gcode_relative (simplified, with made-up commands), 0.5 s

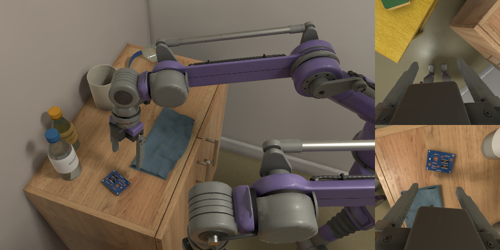R 627 -409 878, 14 8 -99, 51 -86 0, 78. L 565 -46 975, 0 0 -100, 0 -100 0, 80. Camera 680 132 1686, -24 -56 -79, -92 38 1

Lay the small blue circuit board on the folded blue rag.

T1 G91 G1 X46.3 Y24.4 Z-28.6 A0.8 B-1.2 C-3.2 S78.2
T2 G91 G1 X0.0 Y0.1 Z0.0
